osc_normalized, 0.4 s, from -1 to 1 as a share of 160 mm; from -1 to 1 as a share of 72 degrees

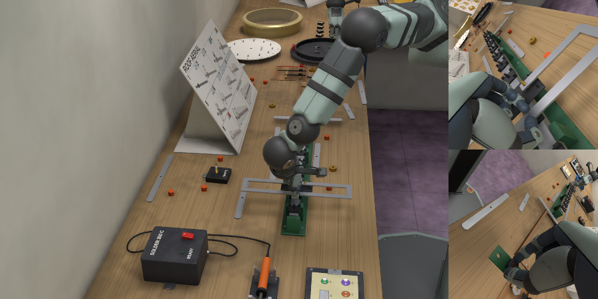R 428 -328 927, 0 -1 -100, -33 95 -1, 3, tips 13 29 104, 13 51 105, 6 38 53, -9 36 47. L 285 516 859, -9 -5 -100, -25 97 -3, 3, tips 15 -27 91, 16 -47 93, 6 -38 53, -9 -36 47. Base. Camera -69 1566 1638, 39 -77 -51, -90 -43 -5

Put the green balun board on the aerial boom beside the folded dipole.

[0.000, 0.000, 0.000, 0.000, 0.000, 0.000, 1.00, 0.000, 0.000, 0.000, 0.000, 0.000, 0.000, 0.000, 0.000, 0.000, 0.000, 0.000, 0.000, -0.001, -0.005, -0.046, 0.000, 0.000, 0.000, 1.00, 0.000, 0.000, 0.000, 0.000, 0.000, 0.000, 0.000, 0.000, 0.000, 0.000, 0.000, 0.000, 0.000, 0.000, 0.000]
